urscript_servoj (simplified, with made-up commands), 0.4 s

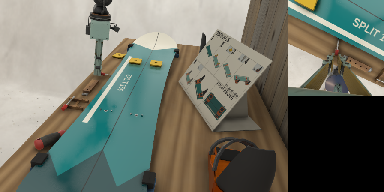R joints 65 42 96 1 45 7, 372 -719 5, -2 6 -100, -95 -30 0, 12. Torso joints 20. Base. Camera -760 -1088 483, 88 11 -46, 15 -99 7
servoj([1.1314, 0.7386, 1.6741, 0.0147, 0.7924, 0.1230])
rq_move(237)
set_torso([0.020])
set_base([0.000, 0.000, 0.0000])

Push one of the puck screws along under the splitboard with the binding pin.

servoj([1.0948, 0.7221, 1.7413, 0.0047, 0.6574, 0.1662])
rq_move(255)
